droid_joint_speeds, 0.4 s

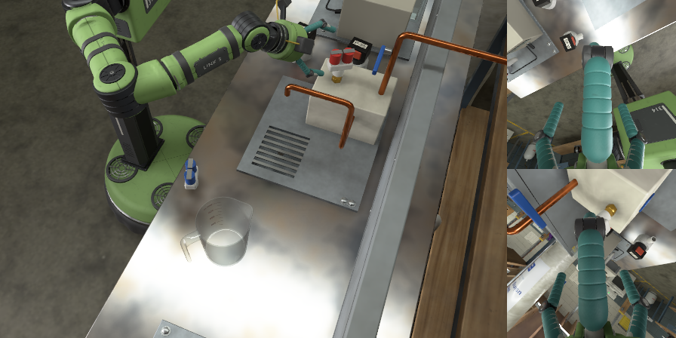R joints 100 49 -89 102 95 -44 96, 590 -73 1155, 51 63 -59, -40 -43 -81, 102. L joints 145 19 -117 77 140 -98 49, 443 96 1277, 0 0 -100, 0 -100 0, 102. Torso joints 753. Camera 751 -907 1958, -19 50 -85, 93 37 1

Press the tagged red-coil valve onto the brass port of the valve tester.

done
